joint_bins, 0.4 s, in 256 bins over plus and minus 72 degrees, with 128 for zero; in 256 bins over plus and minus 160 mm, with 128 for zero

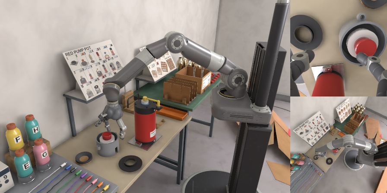R joints -15 54 6 76 -23 58 38, 693 214 169, 2 -1 -100, 87 -50 3, 86, tips 0 -62 176, 30 121 160, 0 48 178, -30 121 160. Torso joints 781. Base. Camera 287 1308 930, 18 -89 -42, -98 -20 -1

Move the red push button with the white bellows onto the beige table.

136 138 133 108 121 139 92 126 128 128 128 128 128 128 128 125 128 128 128 128 128 128 128 128
